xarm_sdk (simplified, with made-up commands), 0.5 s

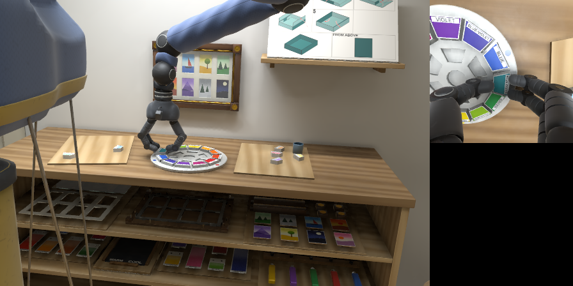R 624 -227 830, 0 3 -100, 1 100 3, 24, tips 0 -24 159, 15 22 161, -15 22 161. Base. Camera -690 -570 1263, 95 12 -29, 13 -99 3
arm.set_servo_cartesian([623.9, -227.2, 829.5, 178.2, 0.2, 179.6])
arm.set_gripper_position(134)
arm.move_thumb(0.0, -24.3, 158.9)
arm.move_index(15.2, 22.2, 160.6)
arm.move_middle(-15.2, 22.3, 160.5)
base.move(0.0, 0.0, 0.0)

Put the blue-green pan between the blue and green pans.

arm.set_servo_cartesian([623.8, -226.9, 822.9, 178.1, 0.3, 179.7])
arm.set_gripper_position(146)
arm.move_thumb(0.0, -25.9, 158.9)
arm.move_index(15.2, 23.7, 160.6)
arm.move_middle(-15.2, 23.8, 160.5)
